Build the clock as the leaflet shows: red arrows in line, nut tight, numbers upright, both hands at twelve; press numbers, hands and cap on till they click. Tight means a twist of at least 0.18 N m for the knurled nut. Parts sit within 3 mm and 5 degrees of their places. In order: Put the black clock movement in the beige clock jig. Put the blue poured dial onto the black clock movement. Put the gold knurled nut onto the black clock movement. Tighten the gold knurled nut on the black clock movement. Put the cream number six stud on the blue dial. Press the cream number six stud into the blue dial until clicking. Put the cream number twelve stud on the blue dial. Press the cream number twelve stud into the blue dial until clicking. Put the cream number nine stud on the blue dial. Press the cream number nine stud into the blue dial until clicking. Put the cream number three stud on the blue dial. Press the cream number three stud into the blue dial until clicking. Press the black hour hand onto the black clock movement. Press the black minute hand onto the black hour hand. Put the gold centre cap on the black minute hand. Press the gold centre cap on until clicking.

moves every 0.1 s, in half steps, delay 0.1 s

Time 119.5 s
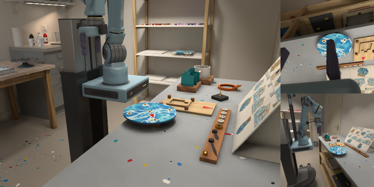C518 R457530482500600500543499590072e472447555

hold
B500504500
B500516500
B500531500
B500543500
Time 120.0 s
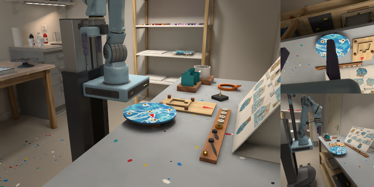C518 R460530487500600501543499590072e475447561

B500551500
B500554500
B500553500
B500545500
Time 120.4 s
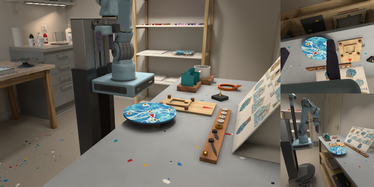C518 R470530509500600500543500590072e485447582

B500534500
B500520500
hold
hold
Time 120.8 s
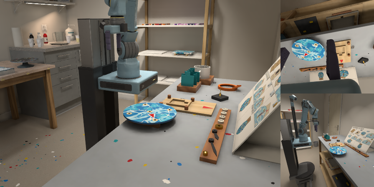C518 R474530518500600500543500590072e489447591

hold
hold
hold
hold
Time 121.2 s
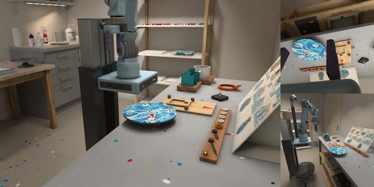C518 R474530517500600500543499590072e489447591

R525506500500494500500
R555514500500486500500
R580522499500480500500
R591526499500476500500
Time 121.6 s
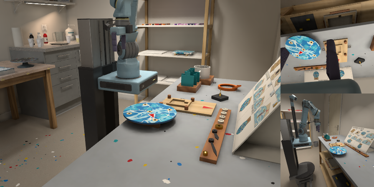C518 R484533517500600501534499594072e492447591

R598526498500474500500
R600526499500474500500
R598526498500474500500
R600526499500474500500
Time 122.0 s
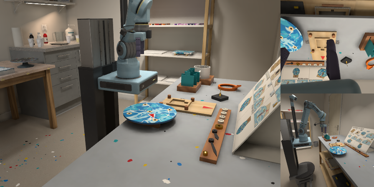C518 R506539518500600501514499599072e499449589

R598526498498474499500
R600528499499472497500
R598528498501474498500
R598526498500474500500
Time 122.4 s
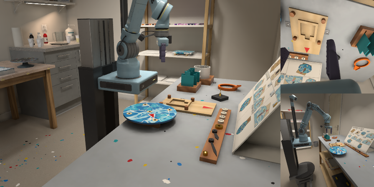C518 R528544517500600501494499600072e508453585

R602526500500474500500
R600526499500474500500e555528486
R598526498498474499500
R600528499498474499500
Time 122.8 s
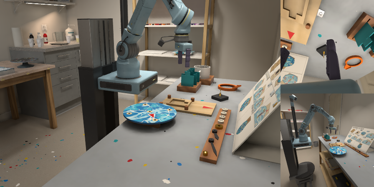C518 R550550518500600500474500597072e520459581

R598528498500474500500
R598528498500474500500
R598532500501474498500
R591540499501476498500
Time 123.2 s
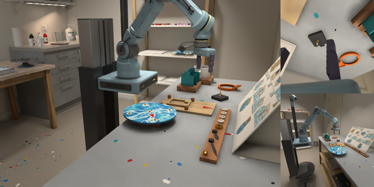C518 R572557518500600501455499589072e531468577

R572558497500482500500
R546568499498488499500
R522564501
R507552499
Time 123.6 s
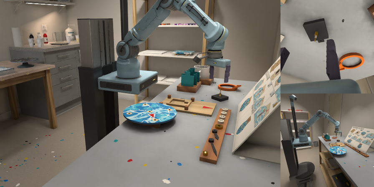C518 R583570518500600500446500584072e539477572

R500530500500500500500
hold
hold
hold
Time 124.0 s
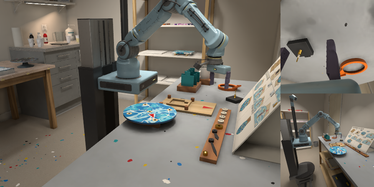C518 R583574518500600500446500584072e540479571

hold
hold
R500488500
R503478499e502494510
R519478490
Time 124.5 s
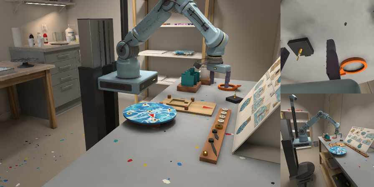C518 R583572517500600500446500584072e540478572

R541488483
R553504474
R555516473500502500500
R545522479
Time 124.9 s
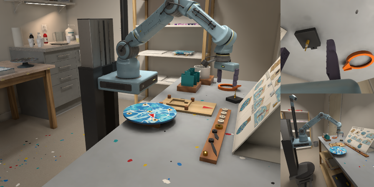C518 R594572513500600501447499585072e546487569

R528520485
R513510493
R504504497
hold
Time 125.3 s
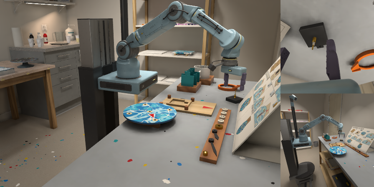C518 R598574511500600500447500585072e548491567

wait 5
R498500499
hold
hold
hold
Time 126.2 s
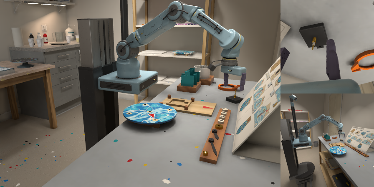C518 R598574511500600500447500585072e548491567

R512520507
R523540512
R522550514
R513548509
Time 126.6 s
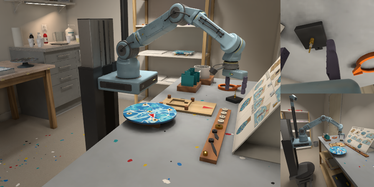C518 R601581513500600500447500585072e551495567

R509538505501500498500
R504528500
R503514495
R505508491500500500460
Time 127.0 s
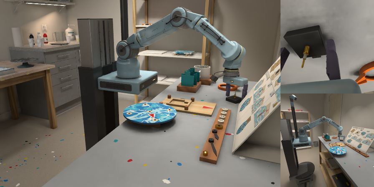C518 R602588513501600501447500585072e552499566

R504504493500500500460
R500500496500500500460
R500498500500500500460
R500500500500500500490
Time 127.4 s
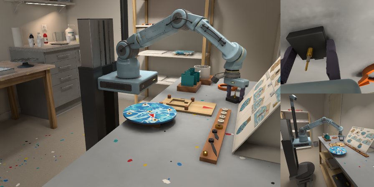C518 R603588512500600501447499585055e553501565

R500500500500500500490
R500496500500500500490
R500482500
R495466497500504500500
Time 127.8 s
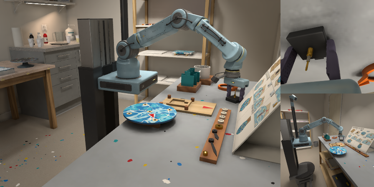C518 R603587512500600501447499585055e552500565

R465462493500516500500
R430468488500532500500
R406478482500544500500e467446507
R398490482500548500500e468454505
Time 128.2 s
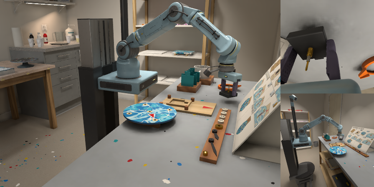C518 R590580509501600501467500594055e546490566

R394496482500550500500e465458502
R390494480500550500500
R391494478502550501500
R393494479502548501500
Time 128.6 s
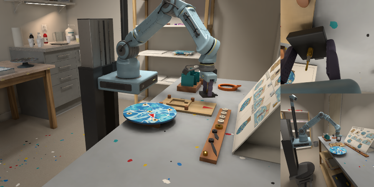C518 R566579505501600501504499600055e538481566

R391494478499548502500
R399496480499548502500
R422508486500538500500
R448518491500524500500
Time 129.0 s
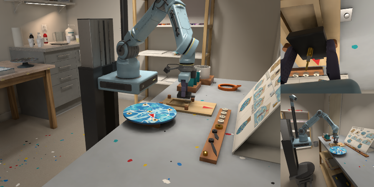C518 R545579500501600500538499592055e531477563

R475514496
hold
R500500500500500500500
hold
hold
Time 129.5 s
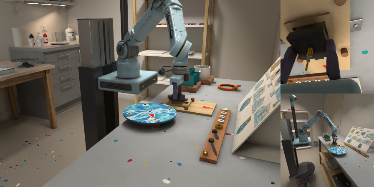C518 R542581500501600501543499590055e530478562

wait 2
R500508500
R500516500
R502518501
R502512501
